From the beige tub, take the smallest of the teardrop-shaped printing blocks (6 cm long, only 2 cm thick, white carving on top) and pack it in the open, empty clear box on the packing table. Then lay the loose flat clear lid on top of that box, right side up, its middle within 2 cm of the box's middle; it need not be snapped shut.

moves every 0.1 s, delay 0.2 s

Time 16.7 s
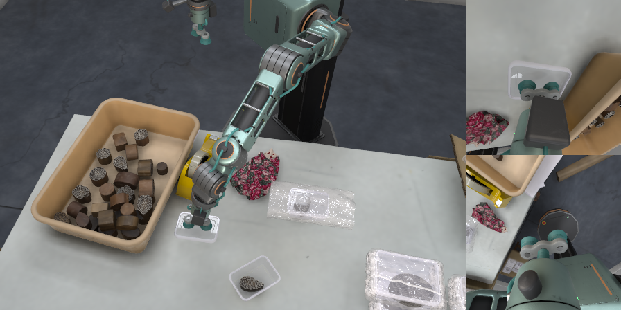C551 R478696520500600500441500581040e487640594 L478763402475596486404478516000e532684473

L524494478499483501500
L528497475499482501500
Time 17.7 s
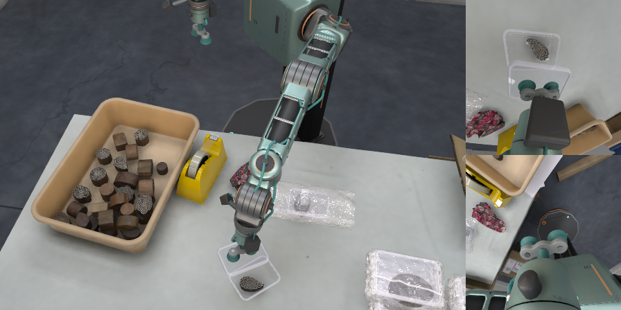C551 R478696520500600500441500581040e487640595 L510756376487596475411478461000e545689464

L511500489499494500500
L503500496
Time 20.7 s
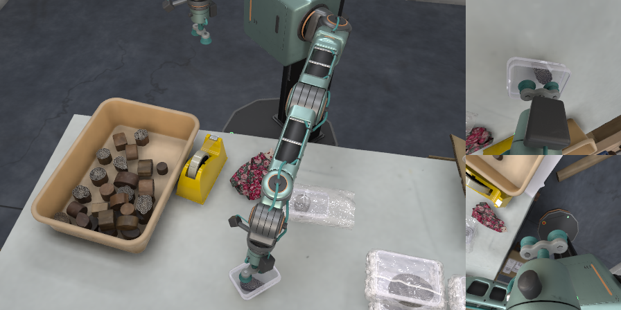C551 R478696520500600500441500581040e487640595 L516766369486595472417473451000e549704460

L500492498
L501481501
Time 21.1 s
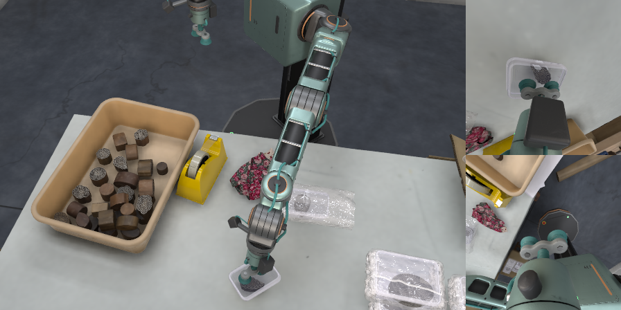C551 R478696520500600500441500581040e487640594 L516765368486595472417473451040e549705460

L506460515499500500500
L508461519
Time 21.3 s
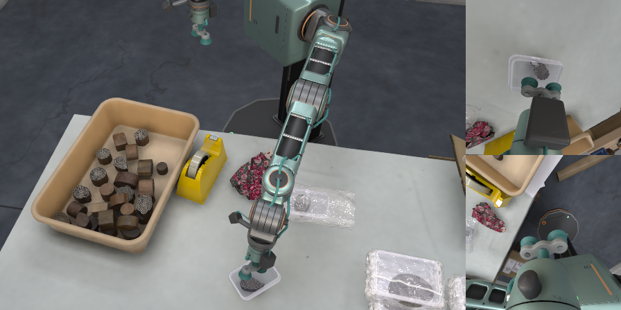C551 R478696520500600500441500581040e487640594 L516759369486595472417473451040e549699460

L509467520
L507475518
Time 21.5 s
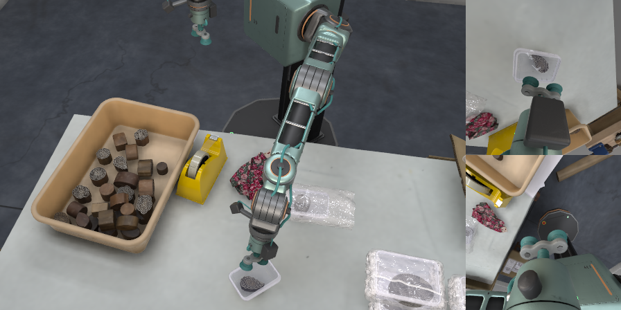C551 R478696520500600500441500581040e487640594 L517749372485595471417472451040e552681464

L506481514
L503490507
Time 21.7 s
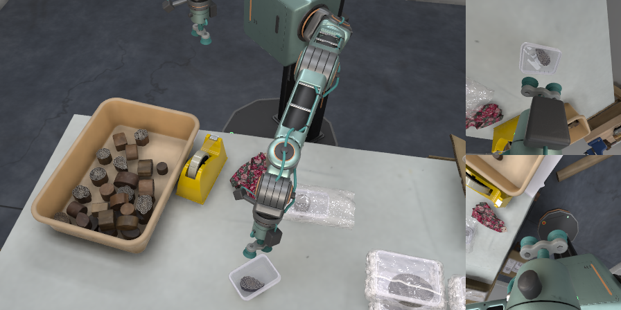C551 R478696520500600500441500581040e487640594 L519744376485595471417472451040e553677466

hold
L500500500
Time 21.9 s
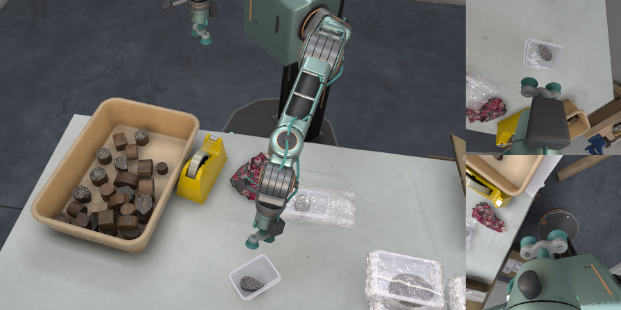C551 R478696520500600500441500581040e487640594 L520740379485595471417472451040e555671469

hold
hold
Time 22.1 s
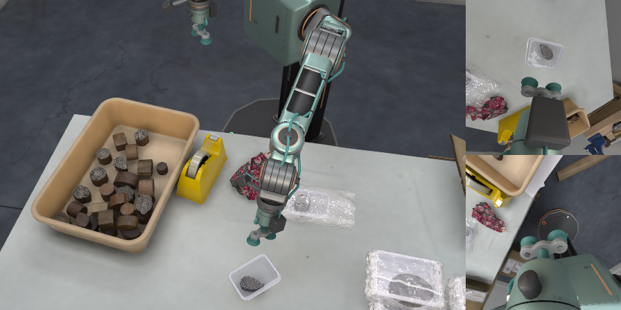C551 R478696520500600500441500581040e487640595 L520739380485595471417472451040e555670469

hold
hold
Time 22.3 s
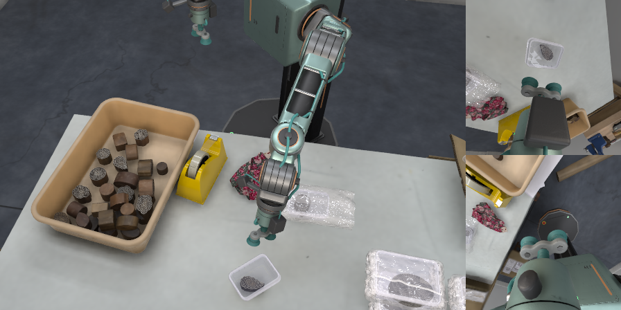C551 R478696520500600500441500581040e487640595 L520739379485595472417472451040e555670469

hold
hold
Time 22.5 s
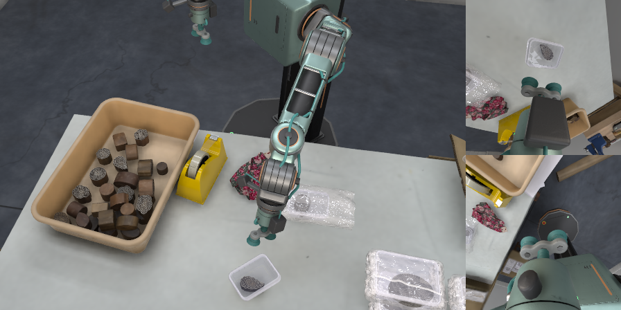C551 R478696520500600500441500581040e487640595 L520739380485595472417472451040e555670469

hold
hold
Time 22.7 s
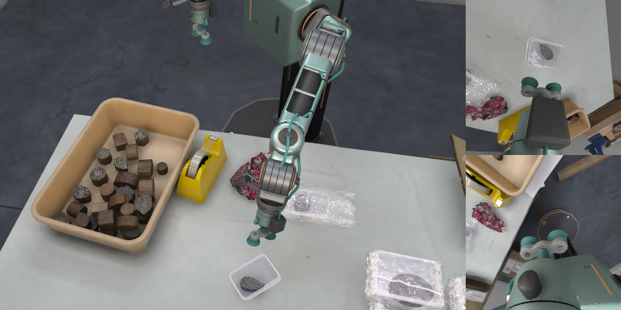C551 R478696520500600500441500581040e487640595 L520739379485595472417472451040e555670469

hold
hold
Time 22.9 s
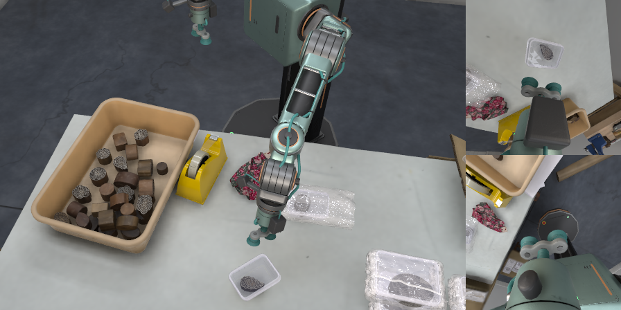C551 R478696520500600500441500581040e487640595 L520739380485595472417472451040e555670469

hold
hold
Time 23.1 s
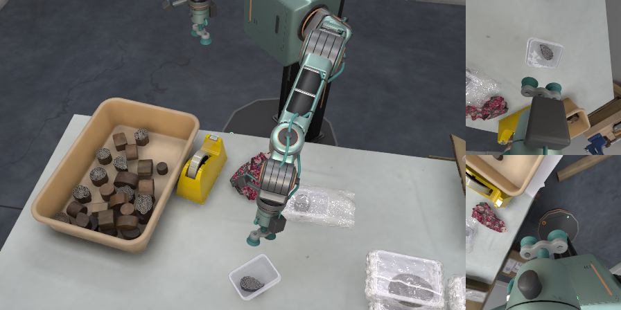C551 R478696520500600500441500581040e487640595 L520739380485595472417472451040e555670469

done
